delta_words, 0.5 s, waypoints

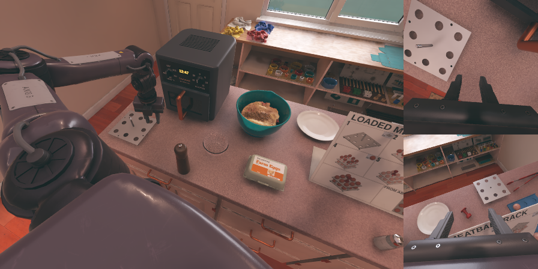R 687 365 352, 48 70 53, 74 0 -67, 70. L -215 579 532, -7 100 3, 100 7 -1, 35. Base. Head 43 52. Camera 693, 0 79 62, 100 0 0

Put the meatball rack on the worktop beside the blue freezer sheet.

R right 0 L left 130 down 22 away 54 tipnear 1 ccw 22 tipright 4 E499500
